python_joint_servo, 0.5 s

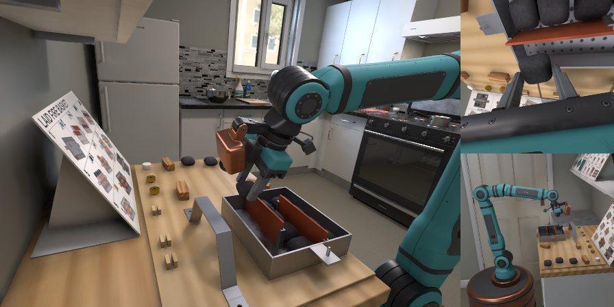R joints -2 -14 113 -18 68 -8, 563 -45 116, 24 -27 -93, -21 92 -32, 47. Camera 716 420 355, -22 -92 -32, -98 20 7
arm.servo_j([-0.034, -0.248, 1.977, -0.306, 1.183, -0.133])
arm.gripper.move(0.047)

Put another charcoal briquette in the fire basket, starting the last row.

arm.servo_j([-0.017, -0.241, 2.020, -0.312, 1.133, -0.132])
arm.gripper.move(0.043)
